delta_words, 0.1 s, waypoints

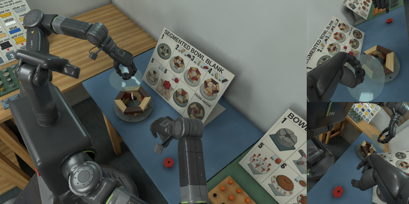R 20 794 432, 0 100 0, -65 0 76, 21, tips 15 22 125, 15 72 125, 7 44 74, -10 40 66, -22 39 59. L -135 775 759, -1 100 1, -97 -1 24, 25, tips 15 -26 124, 24 -65 125, 5 -68 125, -10 -43 56, -22 -42 51. Base. Camera 931, -1 79 61, 100 1 0

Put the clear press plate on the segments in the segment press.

R left 1 near 1 close 1t499501499i500500500m500500500r500500500l500500500 L right 23 up 1 near 53 tipaway 0 close 14t503473490i498515495m500513495r500501500l501500500 B500500500
